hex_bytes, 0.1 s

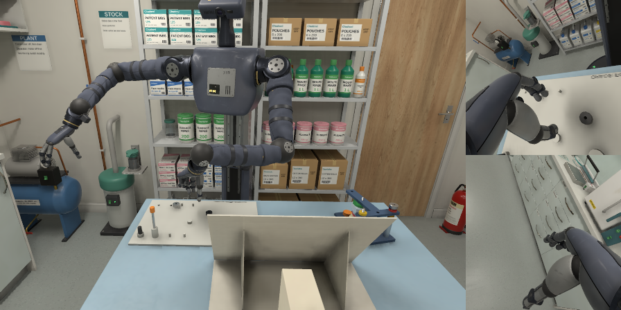R -676 430 1024, 0 100 0, -70 0 -71, 96, tips 15 -12 123, 21 106 124, 4 106 125, -13 107 122, -28 104 102. L -136 512 904, 0 100 0, 53 0 -85, 51, tips 15 -13 124, 24 -80 126, 6 -80 125, -10 -41 66, -21 -40 59. Base. Camera 615, 0 37 93, 100 -1 0

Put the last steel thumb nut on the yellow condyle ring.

80080080080080080000080080080080080080080080080080080080080080080077C70285F80E8038DC75F800800800800800800800800800800800800800800800800800800
